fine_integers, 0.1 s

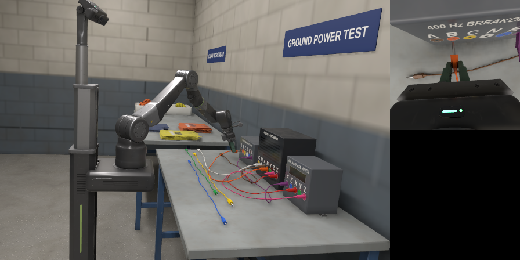R 681 369 912, 35 0 -94, 3 -100 1, 17. Base. Camera 84 -1546 1370, 18 97 -17, 98 -17 7
68059,36919,91212,30902,495,5547,1655,0,0,0

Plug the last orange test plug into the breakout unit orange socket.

68455,36953,91208,31019,467,5498,0,6,0,0
